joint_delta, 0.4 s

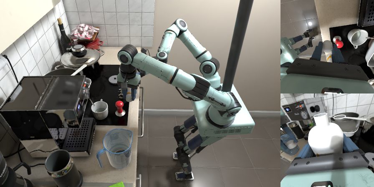R joints 29 35 74 120 32 -45 104, 475 38 196, 89 42 -18, 43 -90 0, 86. L joints 16 33 56 56 130 -104 93, 445 204 186, 1 1 -100, 95 -32 1, 33. Torso joints 294. Camera 382 857 788, 1 -74 -67, -100 -2 0

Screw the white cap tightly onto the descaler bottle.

R535543539585413551517493 L403494466439508440711492
